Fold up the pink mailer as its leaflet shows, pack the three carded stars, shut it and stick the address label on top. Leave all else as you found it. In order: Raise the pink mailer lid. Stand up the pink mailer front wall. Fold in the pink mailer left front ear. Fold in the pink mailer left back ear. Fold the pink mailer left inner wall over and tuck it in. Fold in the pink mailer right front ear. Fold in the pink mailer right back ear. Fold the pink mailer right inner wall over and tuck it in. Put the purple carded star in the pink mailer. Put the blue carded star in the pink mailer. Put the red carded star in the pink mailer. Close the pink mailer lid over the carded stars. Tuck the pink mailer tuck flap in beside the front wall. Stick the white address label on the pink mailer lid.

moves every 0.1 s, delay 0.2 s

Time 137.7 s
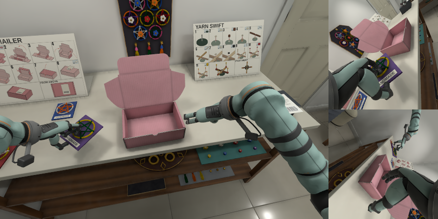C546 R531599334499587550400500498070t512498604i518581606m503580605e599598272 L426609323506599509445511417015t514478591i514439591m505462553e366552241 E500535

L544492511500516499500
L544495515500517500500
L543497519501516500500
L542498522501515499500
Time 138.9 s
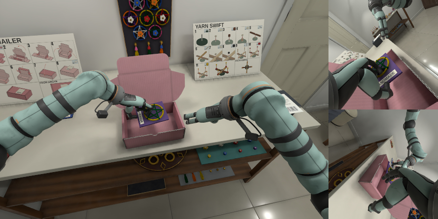C546 R530599334499587550400500498070t512498604i518581606m503580605e598598272 L480608347512599502405512471015t514478591i514439591m505462553e402575288 E500535

hold
hold
hold
L498499500
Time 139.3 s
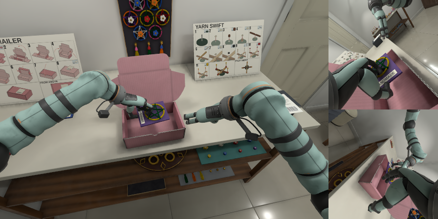C546 R531599334499587550400500498070t512498604i518581606m503580605e599598272 L480608348512599503405512471015t514478591i514439591m505462553e403575289 E500535

hold
hold
hold
L500515499
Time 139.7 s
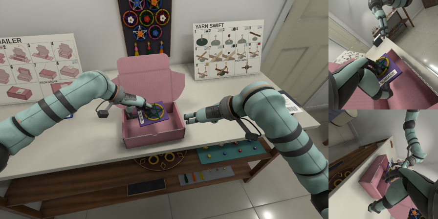C546 R531599334499587550400500498070t512498604i518581606m503580605e598598272 L479608348512599503405512471015t514478591i514439591m505462553e403575288 E500535

L500531500
L499536500
L500535500
L500531499
